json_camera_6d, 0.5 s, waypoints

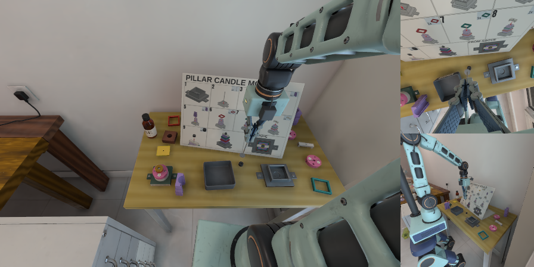R 168 9 547, -1 63 77, 100 0 1, 2. Base. Camera 621, 0 -64 -77
{"arm": {"position": [0.168, 0.009, 0.547], "rotation": [-0.007, -0.775, 0.632, 1.000, 0.001, 0.012], "gripper": 0.002}, "base": [0.000, 0.000, 0.000]}

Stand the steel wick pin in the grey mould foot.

{"arm": {"position": [0.295, 0.054, 0.531], "rotation": [-0.009, -0.773, 0.634, 1.000, -0.006, 0.007], "gripper": 0.000}, "base": [0.000, 0.000, 0.000]}
